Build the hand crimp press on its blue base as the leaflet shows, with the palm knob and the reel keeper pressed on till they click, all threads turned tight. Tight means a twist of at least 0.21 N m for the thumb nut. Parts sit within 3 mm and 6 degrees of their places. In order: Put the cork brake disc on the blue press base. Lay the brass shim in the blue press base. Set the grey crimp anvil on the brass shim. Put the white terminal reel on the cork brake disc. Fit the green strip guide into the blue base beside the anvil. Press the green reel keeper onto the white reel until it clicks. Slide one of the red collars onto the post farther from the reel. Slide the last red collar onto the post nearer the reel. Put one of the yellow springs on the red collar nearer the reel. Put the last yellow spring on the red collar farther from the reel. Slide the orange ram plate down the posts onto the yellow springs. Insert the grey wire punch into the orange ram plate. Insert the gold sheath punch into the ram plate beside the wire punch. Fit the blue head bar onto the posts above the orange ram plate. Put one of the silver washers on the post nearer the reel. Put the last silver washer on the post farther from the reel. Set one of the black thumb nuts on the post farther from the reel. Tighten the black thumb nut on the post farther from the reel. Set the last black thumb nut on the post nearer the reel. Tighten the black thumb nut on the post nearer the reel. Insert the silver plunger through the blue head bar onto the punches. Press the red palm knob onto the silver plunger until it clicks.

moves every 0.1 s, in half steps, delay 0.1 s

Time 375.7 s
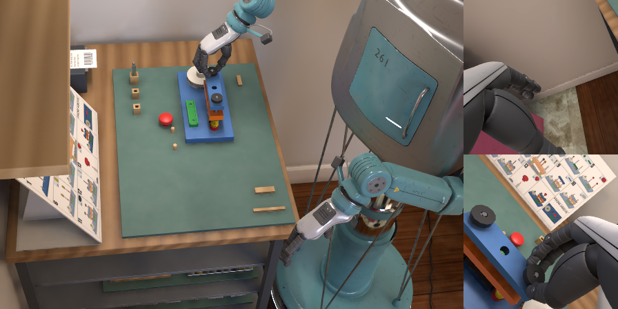C549 R509798574496600499405496470018t508528624i526560625m508563625e556705636 L563799442500600500583500555097t515512623i521394624m504394625e653773461

R500500500500542500500
R500498500498542499500
R500500500498534499500t521533486i494482492
R500500500500520500500
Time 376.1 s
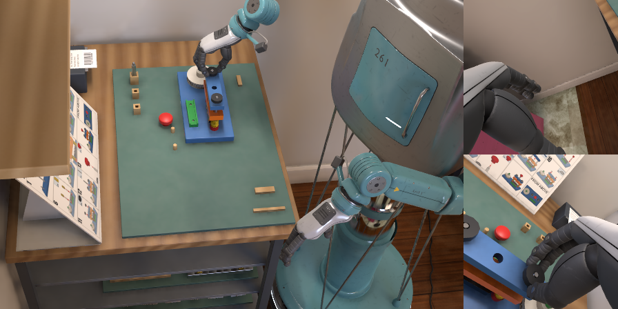C549 R509797574496600500400496499018t508528624i526559625m508563625e546703631 L563799442500600500583500555097t515512623i521394624m504394625e653773461

Rt523534485m497482491
hold
hold
hold
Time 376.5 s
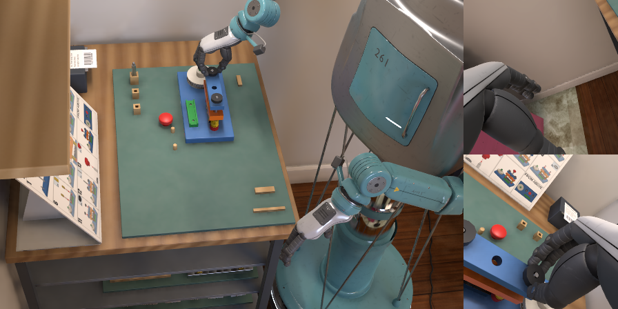C549 R509798574496600500400496503018t508528624i524560625m506562625e544703629 L563799442500600500583500555097t515512623i521394624m504394625e653773461

hold
R502498501
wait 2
Rt514526491i497485494m500487494
Rt506509498i499495498m500495498
Rt500499500i500501500m500501500
Rt501499500
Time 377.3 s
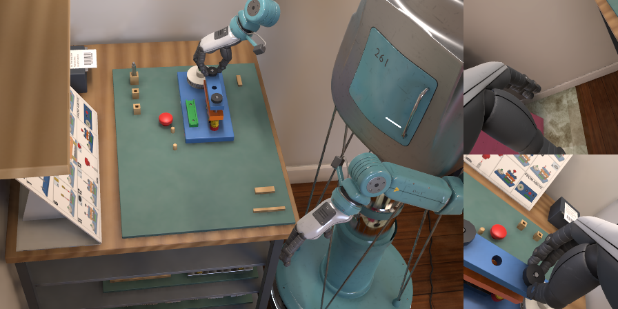C549 R509797574496600500400496503019t507528624i525560625m506563625e544703629 L563799442500600500583500555097t515512623i521394624m504394625e653773461

Rt501498500i499502500m499501500
Rt502498500i499502500m500502500
Rt503495500i499506499m500505499
Rt506490500i500513499m501511499
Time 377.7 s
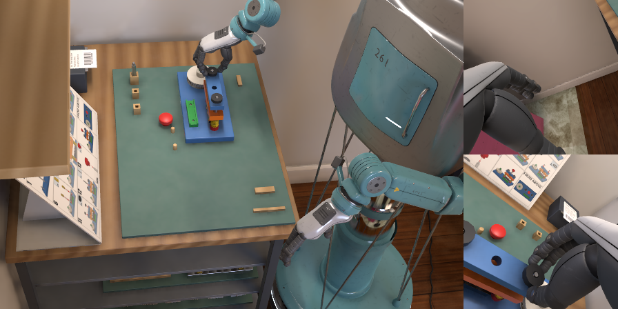C549 R509797574496600500400496504024t507525623i524564626m505565626e544703629 L563799442500600500583500555097t515512623i521394624m504394625e653773461

Rt506491501i500517499m501511500
Ri500510500
Ri500503500
Rt501500500i500498501
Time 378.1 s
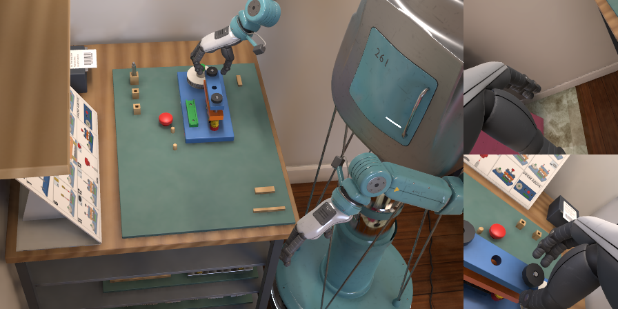C549 R509797574496600500400496504048t514516624i524579625m506577625e544703629 L563799442500600500583500555097t515512623i521394624m504394625e653773461

R500496500t501501500
R500478500e518498515
R500460500e533494523
R502468501e525494516
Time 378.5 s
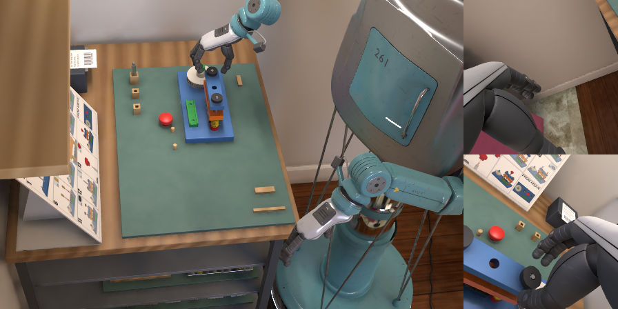C549 R509794574496600500400496504046t514516624i524577626m506577625e545703630 L563799442500600500583500555097t515512623i521394624m504394625e653773461

Re508494506
hold
hold
R500500500
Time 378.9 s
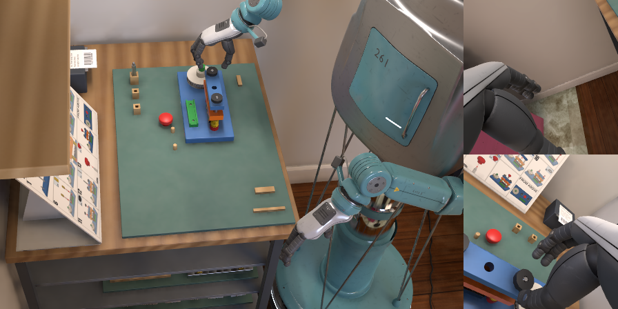C549 R509791574496600500400496504046t515516624i524577626m506577625e548702632 L563799442500600500583500555097t515512623i521394624m504394625e653773461

Rt501499500i500502500m500499500
Rt500493501i498509501m499489495
Rt500483501i495519501m498474480
Rt500476499i495523499m499468460
Rt500478498i494520497m501479460
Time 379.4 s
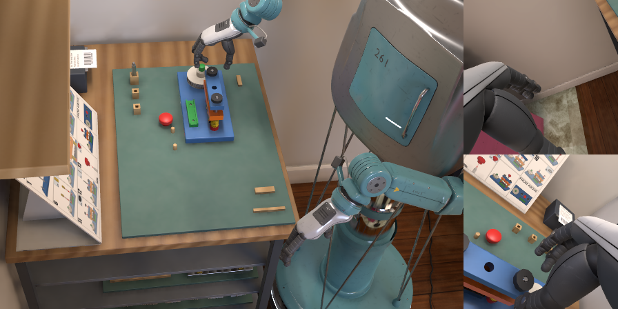C549 R509791574496600500400496504054t515506626i521591627m504559614e548702632 L563799442500600500583500555097t515512623i521394624m504394625e653773461

Ri495511497m501492470
hold
Rm500499494
Rm500499497
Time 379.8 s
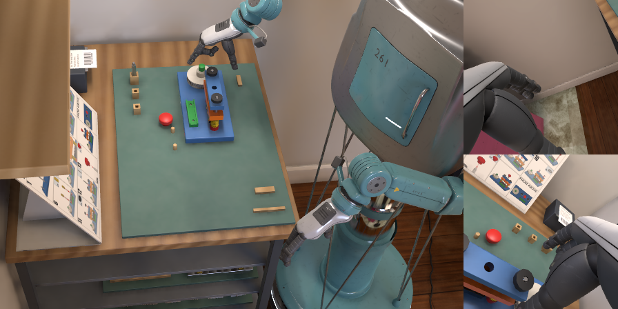C549 R509791574496600500400496504072t515489623i516606624m506545577e548702632 L563799442500600500583500555097t515512623i521394624m504394625e653773461

R489492504501498498500t501509501i500495501
R471480512501494498500t501515501i500489502e518490513
R451466521498490499500t501515501i500489501e528480516 Le498500499
R433454530498486499500t500512500i500487500
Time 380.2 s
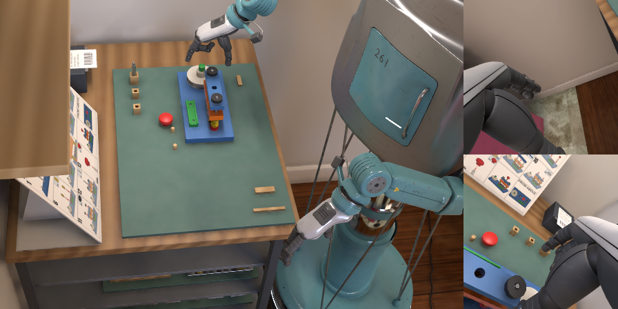C549 R504788577497600500400497500054t516501625i515596625m506544575e552700634 L563799442500600500583500555097t515512623i521394624m504394625e653773461

R420446532501484498500t500512500i500488500
R415444533501482498500t500514500i500488500
R412462536501480498500t500513500i500487500
R411494537500480500500t500511500i500488500
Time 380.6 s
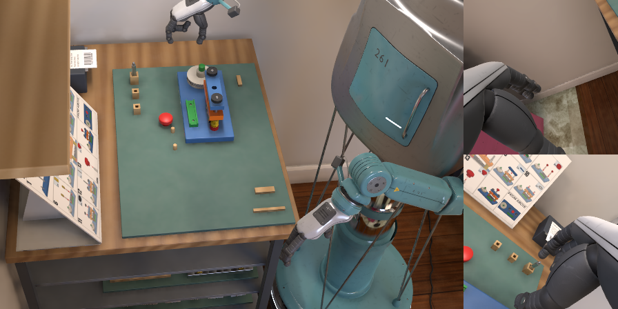C549 R486777584499600500401499487032t516516625i515581625m506544575e555697636 L563799442500600500583500555097t515512623i521394624m504394625e653773461

R413532534500482500500t500509500i500488500
R423560532500484500500t500501500i500496500
R430576530500486500500t500506499i500492499m500500499
R434582528501486498500t499500500i500498500m501500500
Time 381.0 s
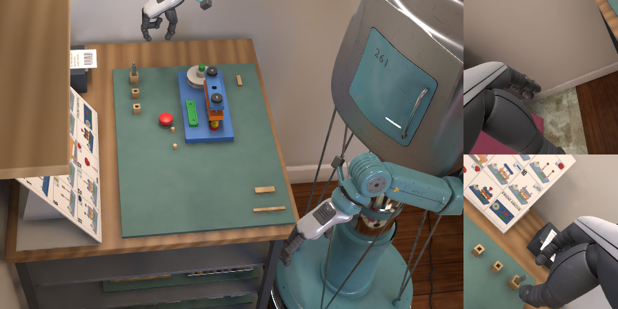C549 R471786590499600500403499477021t515522625i516572625m506543574e547698632 L563799442500600500583500555097t515512623i521394624m504394625e653773461

R442572525501488498500t500504500i500496500
R456556518501490498500t500508499i500492499m500500499
R466542516502492501500t502521494i503480494m500500497
R470538514502494501500t500502500i500498500m499500500
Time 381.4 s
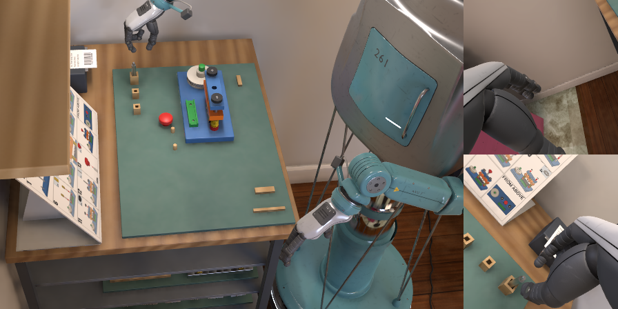C549 R460799594501600500405501469011t515528624i516565625m506543574e536705623 L563799442500600500583500555097t515512623i521394624m504394625e653773461

R477540512t500495501i499506501
R485540506500498500500t499489503m500500502
R495528503500498500500
R499512502
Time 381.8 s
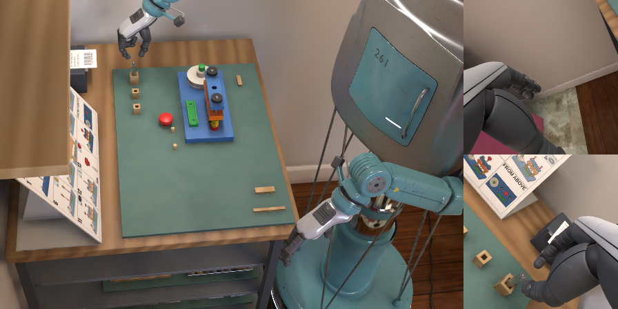C549 R456807596500600500406500466013t515527624i516567625m506543574e531712616 L563799442500600500583500555097t515512623i521394624m504394625e653773461

hold
hold
hold
R497512497
R495524493
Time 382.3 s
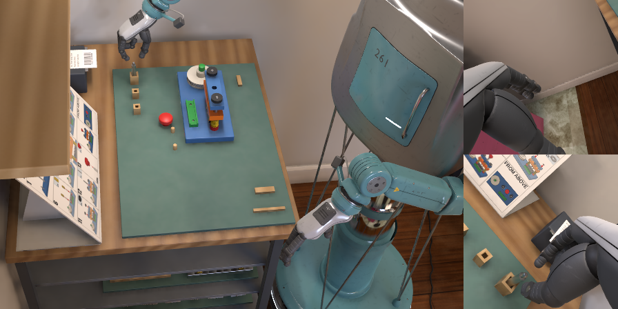C549 R456808596500600500406500466014t515527624i515567625m506543574e531713616 L563799442500600500583500555097t515512623i521394624m504394625e653773461

R495538493
R497544497
R500544500
R500536500
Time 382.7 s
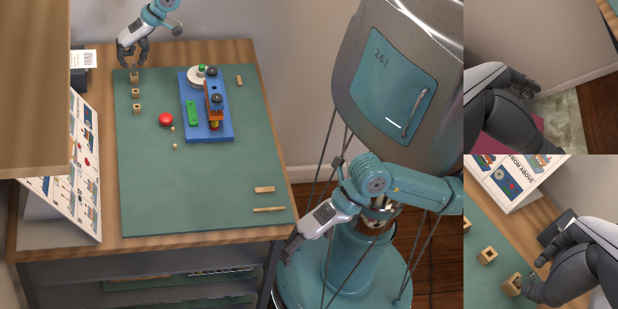C549 R455815595500600500406500466014t515526624i515567625m506543574e530719612 L563799442500600500583500555097t515512623i521394624m504394625e653773461

R500522500
hold
hold
hold
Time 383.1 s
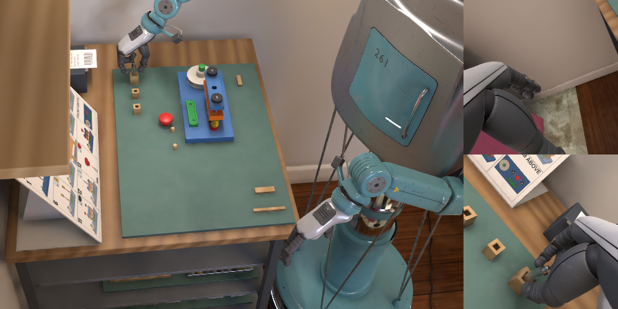C549 R455820595500600500406500466014t515526624i515567625m506543574e530724610 L563799442500600500583500555097t515512623i521394624m504394625e653773461

Rt500506500i500497501
hold
Ri500496500
Rt500505500i500493500
Rt500504500
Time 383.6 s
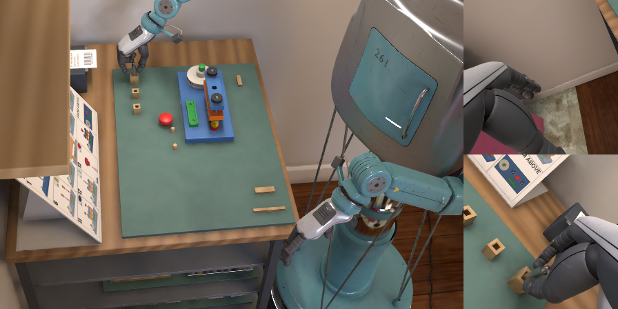C549 R455820595500600500406500466006t515532624i515563626m506543574e530724610 L563799442500600500583500555097t515512623i521394624m504394625e653773461

Rt500504500i501494500
Rt500501499i501498499
Rt500504498i501495498m500500499
Rt500508497i501492497m500500497
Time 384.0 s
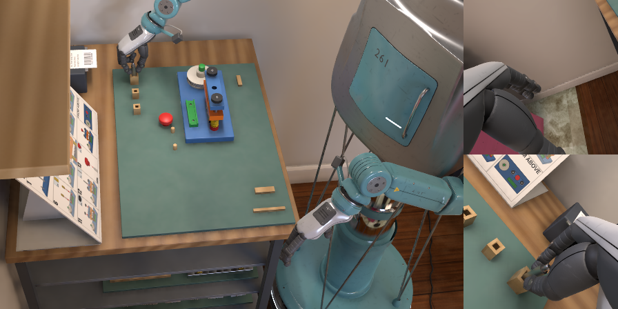C549 R455820595500600500406500466002t515534624i516559626m506543574e530724610 L563799442500600500583500555097t515512623i521394624m504394625e653773461

hold
R500490500t501508498m500500497
R500472500m500500497
R500458500m500500497
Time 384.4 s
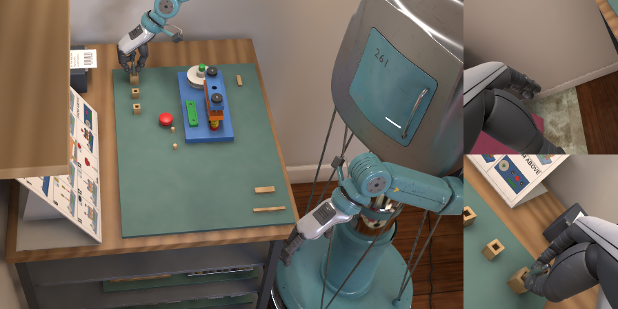C549 R455818595500600500406500466000t515535624i516558625m506544571e530723611 L563799442500600500583500555097t515512623i521394624m504394625e653773461

R500454500m500500497
R500466500
R500484500m500500497
hold
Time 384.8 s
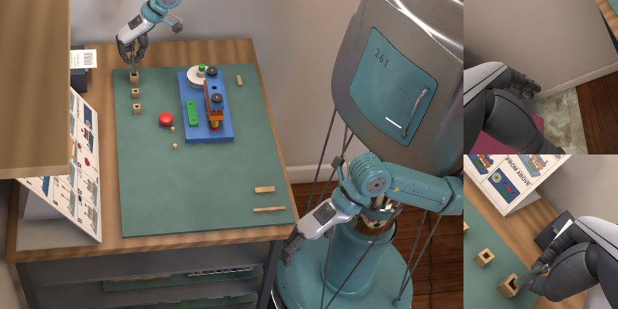C549 R455810595500600500406500466000t515536624i516558625m506544568e530715614 L563799442500600500583500555097t515512623i521394624m504394625e653773461

hold
R507488482500492500500m500500497
R517478462500484500500
R526470438500476500500e498466509
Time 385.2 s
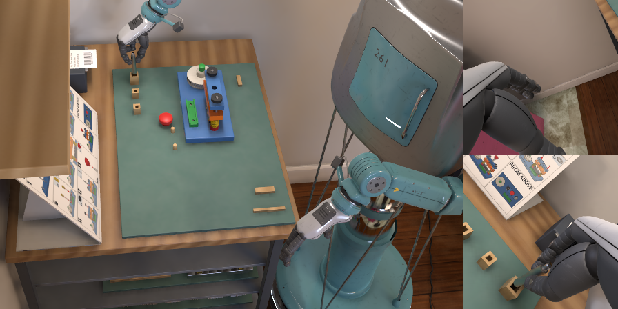C549 R456809592500600500407500463000t515536624i516558625m507544565e530714615 L563799442500600500583500555097t515512623i521394624m504394625e653773461

R534470416497468500500m500501499e498468506
R538468406497464500500e499478504
R539468404500462500500
R540466406500462500500
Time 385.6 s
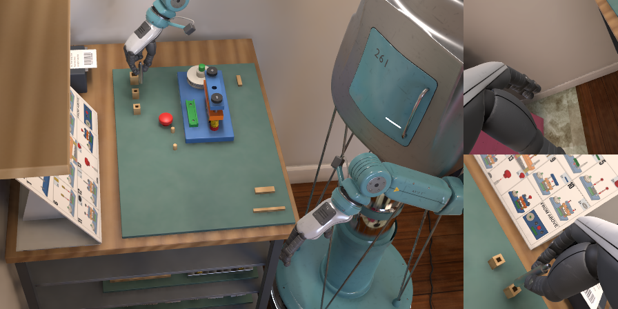C549 R463803575500600499418499442001t515536624i516558625m507545563e530708616 L563799442500600500583500555097t515512623i521394624m504394625e653773461

R542468413498464499500
R528478445498476499500
R512492479
hold
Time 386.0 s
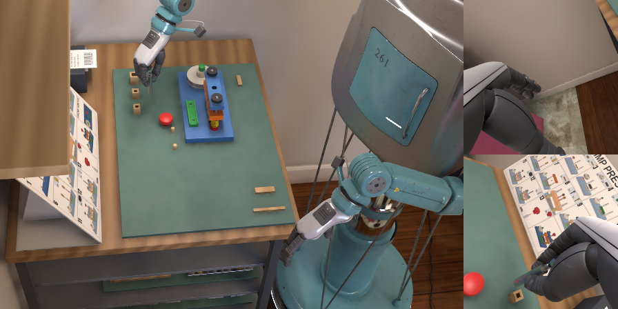C549 R470797561500600499432499427001t515536624i516558625m507545563e530707616 L563799442500600500583500555097t515512623i521394624m504394625e653773461

hold
hold
hold
Re505508504
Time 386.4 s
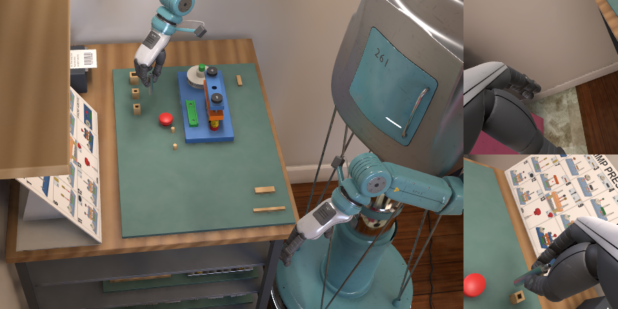C549 R470797561500600499432499427001t515536624i516558625m507545563e530707616 L563799442500600500583500555097t515512623i521394624m504394625e653773461

hold
Re508516506
Re512520508
hold
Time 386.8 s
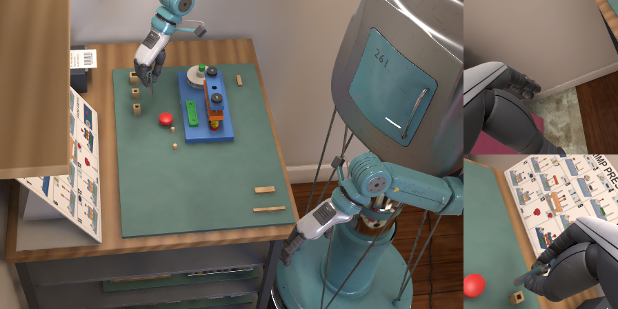C549 R470798561500600499432500427001t515536624i516558625m507545563e531708617 L563799442500600500583500555097t515512623i521394624m504394625e653773461

Re509514505
hold
Re510518506
Re509518505
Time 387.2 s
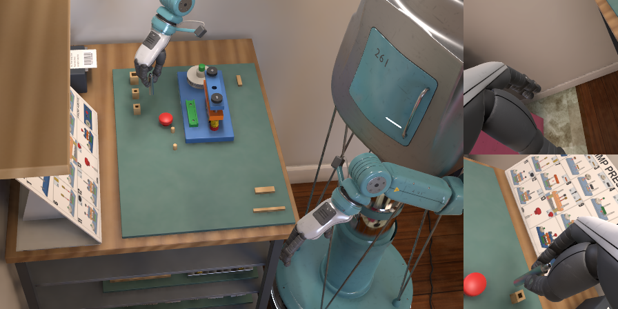C549 R470798561500600499432499427001t515536624i516558625m507545563e533712618 L563799442500600500583500555097t515512623i521394624m504394625e653773461

Re512522505
Re510520503
R500500500e513524503
Re513526503
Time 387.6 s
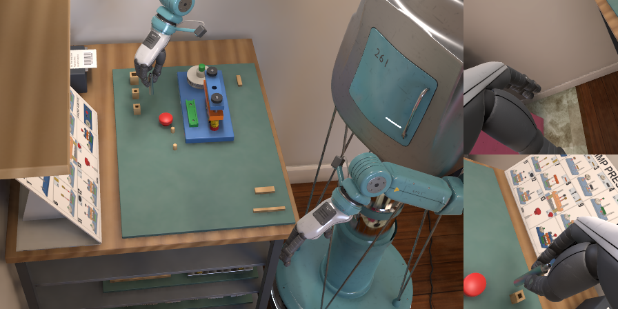C549 R470798561500600499432500427001t515536624i516558625m507545563e535716619 L563799442500600500583500555097t515512623i521394624m504394625e653773461

Re516528503
Rt502508498e517530501
Re518534500
Re520540498
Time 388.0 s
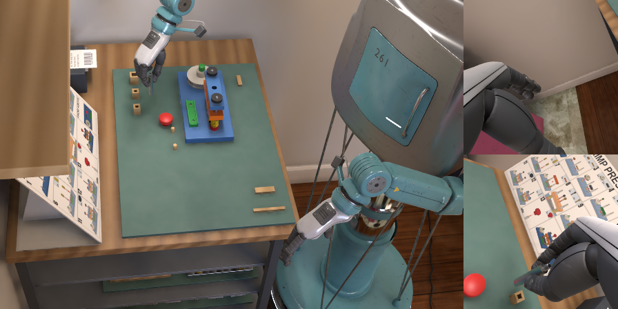C549 R470797561500600499432499427001t516536624i516558625m507545563e538722620 L563799442500600500583500555097t515512623i521394624m504394625e653773461

Re522544495
Re523548491
Re523546488
hold
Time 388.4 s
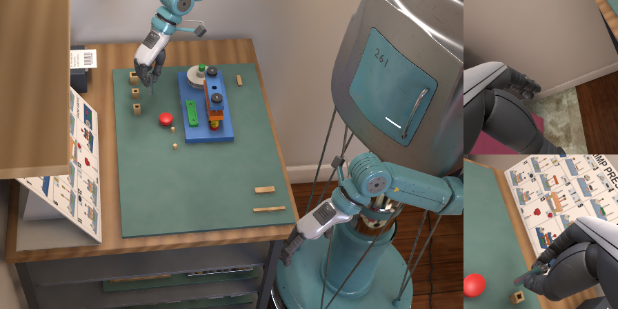C549 R470797561500600499432499427001t516536624i516558625m507545563e542731619 L563799442500600500583500555097t515512623i521394624m504394625e653773461

hold
hold
hold
R539484488499482502500
R576468481499464502500
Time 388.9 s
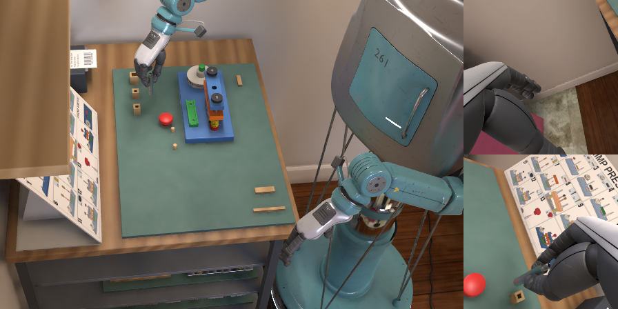C549 R470798561500600499432499427001t516536624i516558625m507545563e544734618 L563799442500600500583500555097t515512623i521394624m504394625e653773461

R597464490500458500500e528446550
R601468504498460499500e534444550
R604470510498460499500e542454546
R602468510498460499500
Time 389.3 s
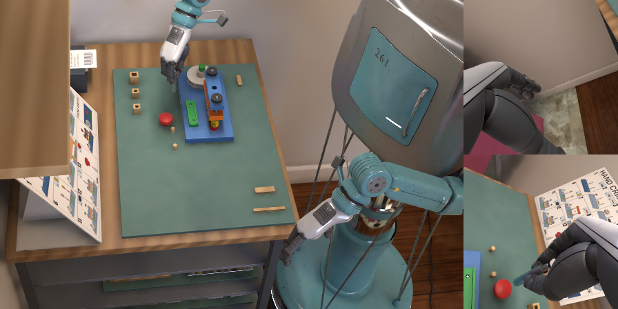C549 R488791560499600498453498412001t516536624i516558625m507545563e550724627 L563799442500600500584500555097t515512623i521394624m504394625e653773461

R596470510498464499500
R585476511498468499500
R556500508500480497500
R526522504500490497500
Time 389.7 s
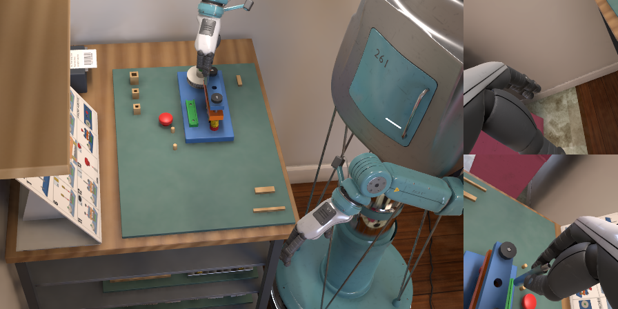C549 R508785562499600497478497403001t516536624i516558625m507545563e562723634 L563799442500600500583500555097t515512623i521394624m504394625e653773461

R507522501
hold
hold
hold
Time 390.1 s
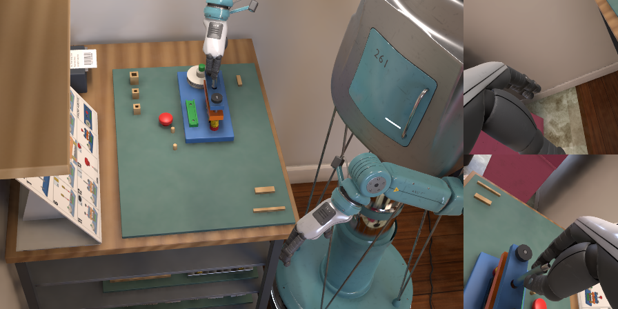C549 R511788562501600497482497402001t516536624i516558625m507545563e563724634 L563799442500600500583500555097t515512623i521394624m504394625e653773461

hold
R500504500
R500506500502500501500
R500508500
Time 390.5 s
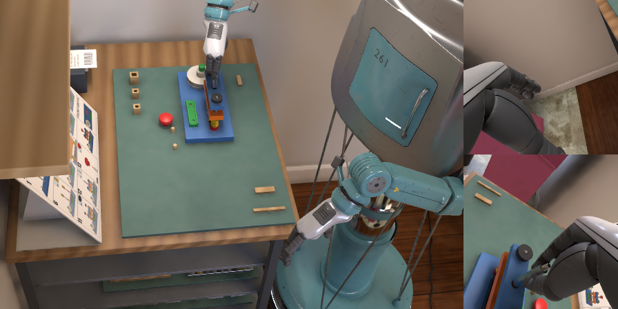C549 R511789562501600497482498402001t516536624i516558625m507545563e563724634 L563799442500600500583500555097t515512623i521394624m504394625e653773461

R500510500
R500520500
R500526500
R500526500
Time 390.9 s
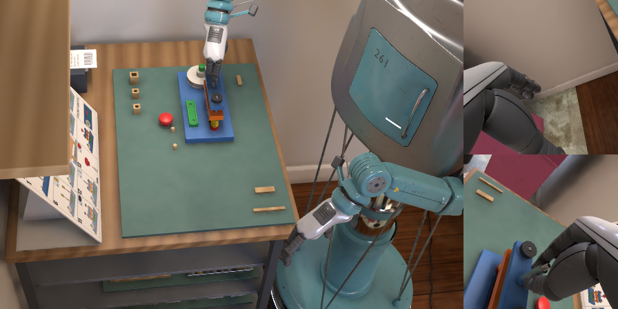C549 R511793562500600498482498402001t516536624i516558625m507545563e563725633 L563799442500600500583500555097t515512623i521394624m504394625e653773461

R500522500
R501514498e494498498
hold
hold
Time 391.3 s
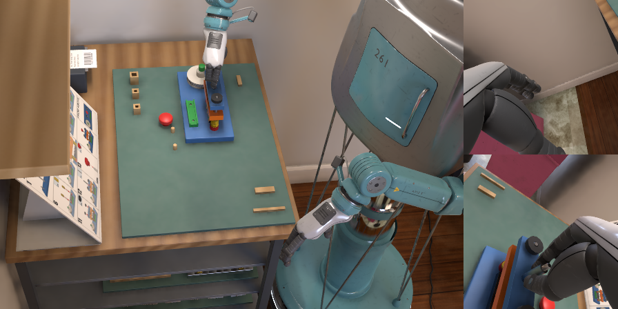C549 R511796562500600498482498402001t516536624i516558625m507545563e562725633 L563799442500600500583500555097t515512623i521394624m504394625e653773461

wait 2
Rt500504499i500496499
Rt500501500i500499500
Rt500499500i500501500
Rt500498500i500502500
Rt500498500i500502500
Rt501497500i500503500
